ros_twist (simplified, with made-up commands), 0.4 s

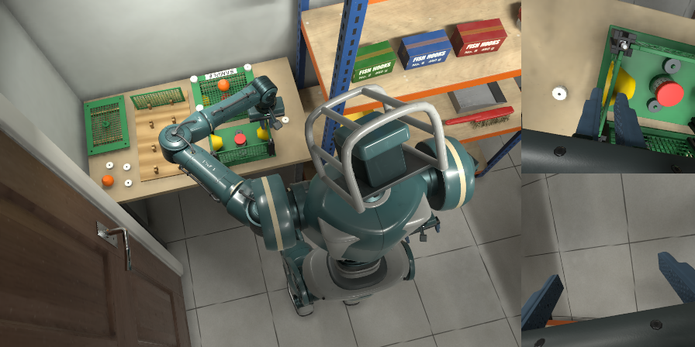R 56 -375 435, -29 -25 -92, -7 97 -24, 110. L 436 147 902, 0 0 -100, 2 100 0, 16. Base. Camera -281 261 2205, 39 -4 -92, -22 -97 -5

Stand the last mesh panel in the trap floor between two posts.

right_twist: {linear: {x: 0.000, y: 0.000, z: 0.000}, angular: {x: 0.00, y: 0.00, z: 0.00}}
right_gripper: {position: 0.110}
left_twist: {linear: {x: 0.032, y: 0.126, z: 0.065}, angular: {x: 0.00, y: 0.00, z: -0.46}}
left_gripper: {position: 0.025}
cmd_vel: {linear: {x: 0.000, y: 0.000}, angular: {z: 0.000}}
